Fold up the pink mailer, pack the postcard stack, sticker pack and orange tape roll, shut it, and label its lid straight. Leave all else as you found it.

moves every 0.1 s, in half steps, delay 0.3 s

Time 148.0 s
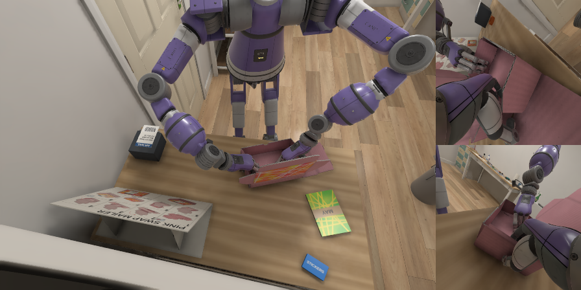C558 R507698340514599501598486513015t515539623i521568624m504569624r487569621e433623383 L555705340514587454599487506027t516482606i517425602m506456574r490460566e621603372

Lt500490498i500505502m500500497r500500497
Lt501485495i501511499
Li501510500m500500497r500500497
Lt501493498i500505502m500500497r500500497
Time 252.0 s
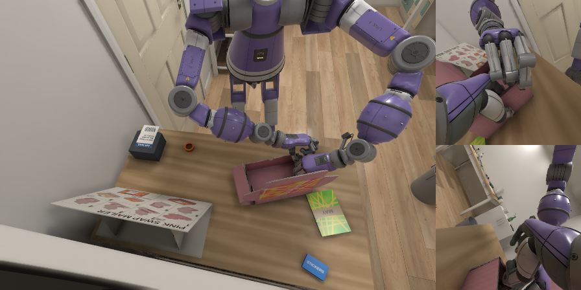C558 R567687345547578459588459524021t512522606i517573607m506544574r490540566e457628372 L563698334486599501599514496004t516455622i521435625m504438625r487441621e625608376

R434458527510502500500t500506499 Lm500509496
R411470513516504501500t499507499 L493504503500502500500t501478489i500515495m500508497
R402482496521504502500 L485504505500504500500t501482492i500513496m500506498
R395488485523504502500 L477504508500506500500t501479490i500515495m501507497
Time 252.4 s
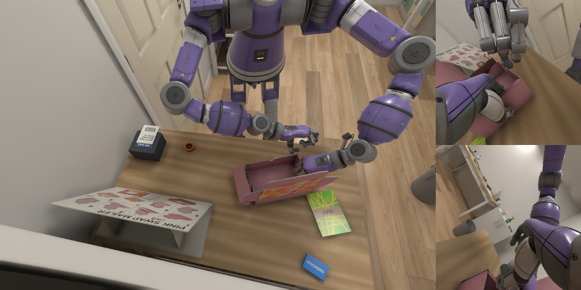C558 R560676350548579462588457521027t518517607i517573607m506544574r490540566e448619372 L563698334486599501599514495003t516455622i520435625m504438625r488441621e625608376

R395490483523504502500 L475504509500508500500t501476487i500517494m501508496
R397490485523504504500 L473504509500510500500t502475486
R395490483523504504500 L469504510500510500500i500518494
R397492485523504504500 L467502510500510500500
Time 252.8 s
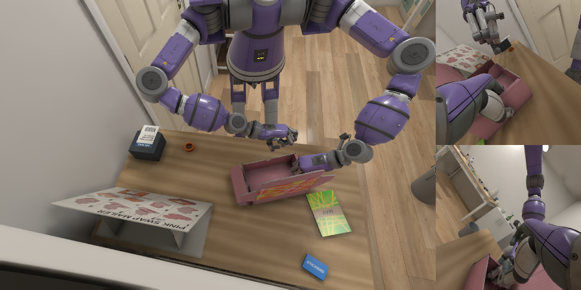C558 R539673349546585472589456512022t517521606i517573607m506544574r490540566e434608377 L559698335486599501599514492003t516455623i520435625m504439625r488441621e623608375

R395494483523504504500e462456534 L467502510500510500500t500478489i500516494m500507497r500501500
R397504481519504503500e469474530 L467502510500510500500t501476487i499518493m500508497r500502499
R397518481517502503500e473494529 L469502510500510500500
R399526480515502503500e477510529 L471504508500510500500t500478489i499516495m500507497r500502499
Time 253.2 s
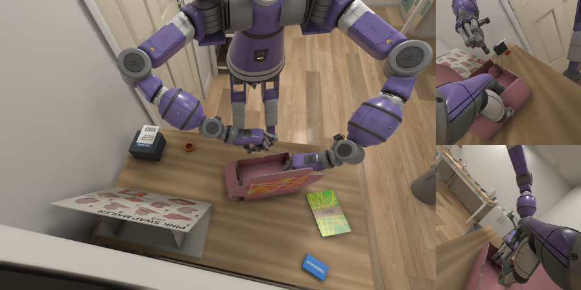C558 R518670346543589485590457502022t517521606i517573607m506544574r490540566e425597384 L553698337486599502598514485003t517455622i521435625m504439624r488442621e619608372

R398530478513502504500e481522528 L475504507500508500500t499484493i501512496m500505498r500501500
R401532480513502502500 L477502508500508500500t499483492i501513496
R407532481511502502500 L481504508t500479490i500515495m501506498
R441520489507502503500 Lt500480490i499514495r500501500
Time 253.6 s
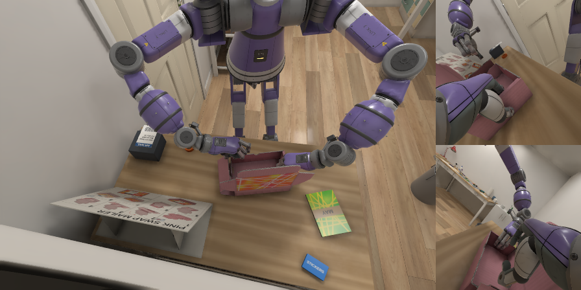C558 R496675342542591493591458496022t517521606i517573607m506544574r490540566e419598390 L547698338486599503597514478004t516455622i520435625m504439625r488442621e615608370

L496504501500502500500t500479489i499515495
Lt500476487i500517494m500508496
R502502500500500500500 Lt501475487
hold
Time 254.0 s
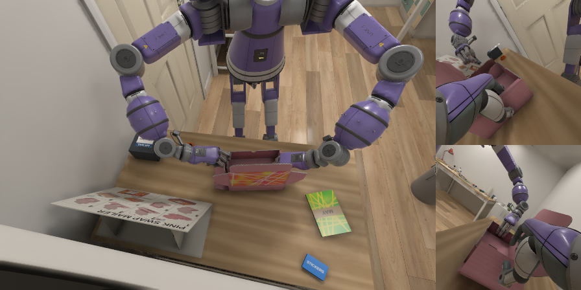C558 R483679340541591497591459493022t517521606i517573607m506544574r490540566e418600392 L544698339487599503596514476004t516455622i520435625m504438625r487441622e614608369

hold
hold
Rt500499503i499504506m500500504r500500501
Rt503490513i500514515m499503521r500498513
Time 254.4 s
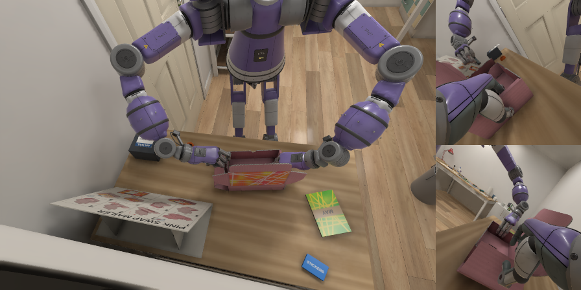C558 R484679340541591497591459493022t517521606i517573607m506544574r490540566e419600391 L544698339486599503596514475003t516455622i521435625m504438624r487441622e613609369

Rt500479517i501525516m498525542r498512541
Rt499471512i503527508m498548543r497544553
Rt499477504i505516502m499557527r497561540
Rt499488500r500549514
Rt498495499i502502500m500519501r501525500
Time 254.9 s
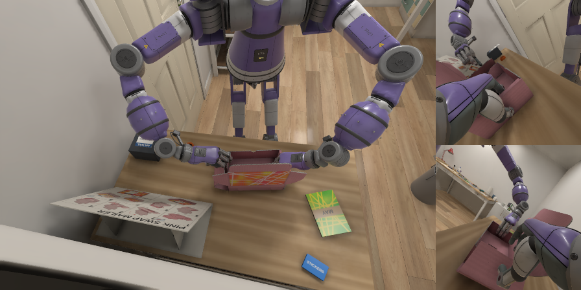C558 R484679340541591497591459493042t519511619i516589623m505548598r490538584e419600391 L544698339486599503596514475003t516455622i521435625m504438624r487441622e613609369

Rr500512498
R500504498t499502501i500498501m500499500r500505499
R502524498499498496500m500498500 L501502504
R504544497500498492500r500498500 L499502506
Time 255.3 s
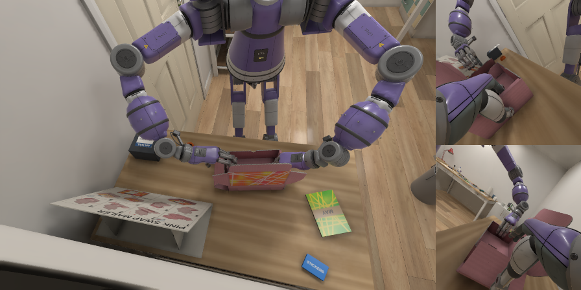C558 R484679340541591497591459493096t516488623i521605624m504604625r488600623e419600391 L544698339486599503596514475003t516455622i521435625m504438624r487441622e613609369

R504542499500498490500t500504501i500497501m500499500r500497500
R506524499499498492500t500510502i500494502m500497500r500495500 L501502504502500500500
R506510501499500494500t500504500i500496500m500495500r500497500
R508500500499500496500t500504500m500495500r500496500 L500502502
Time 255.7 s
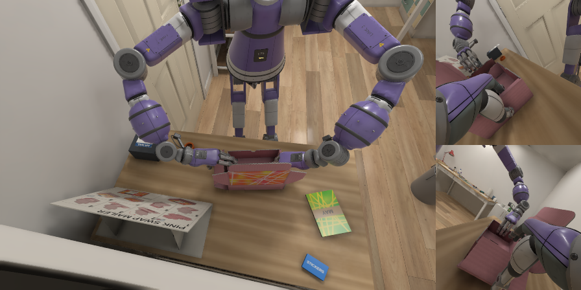C558 R484685339544590498590456494096t515491624i521603625m504604625r488604622e421606389 L544698340486599503596514475003t516455622i521435625m504438624r487441622e614608369

R508498500499500496500i500499499m500495500r500496500
R510498498499500496500t500504500i500497500m500495500r500496500 Lt500476487i499518494m501508497
R508498499501500496500t500499500i500495500m500495500r500496500
R508498499499500496500t500505501i500497501m500499500r500496500
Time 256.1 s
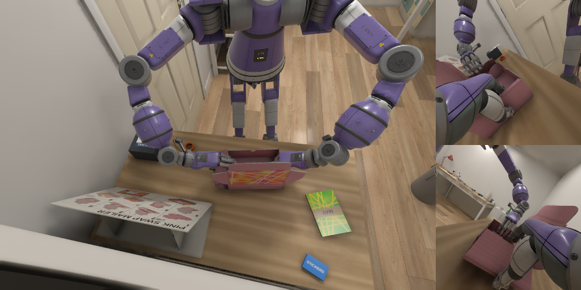C558 R486687339548588498588452495087t515497625i521598626m504599625r488599622e422608389 L544698340487599504596514475003t516455622i521435625m504438624r487441622e614608369

R508498499499500496500t500516501i500493501m500498500
R508500500t500521501i500492501m500497500
R510502500500500502500t501527499i500487501m500494500
R510502500501500506500
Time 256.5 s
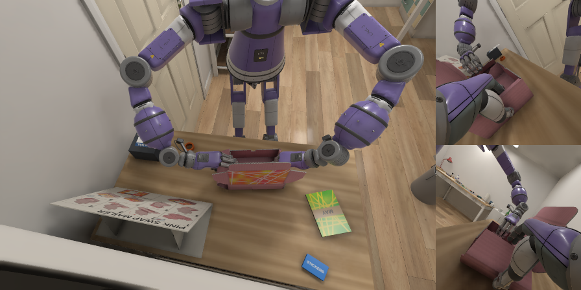C558 R487686339550586498586450495081t515498625i521594626m504594625r488594622e422609389 L544698340487599504596514475003t516455622i521435625m505438625r487441622e614608369

R510502498501500506500t501519497i500491500m500495500
R508500499501500504500t499486499i500501498m500494500r500490500
R510500500499500504500t499479499
R510502500499500506500t499483499i500498499m500491500r500487500
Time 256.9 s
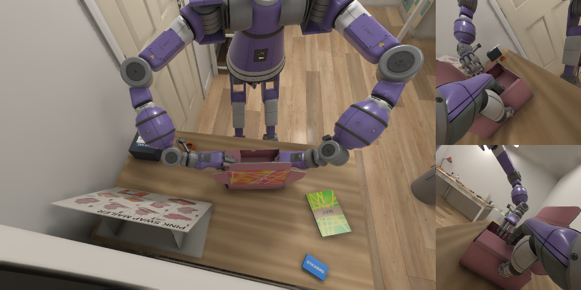C558 R489686339549587498587451495047t516523625i521582627m504589625r488593622e423609388 L544698340487599504596514475003t516455622i521435625m505438625r487441622e614608369

R510506500500500512500t499490499i500499500m500496500r500495500
R512508500501500518500t500497500i500498500r500499500
R514510499502500522500t500503501i500499500m500499500r500496500
R516512499503500526500t501518499i500492499m500496499r500494500 Lt499476487r501502499
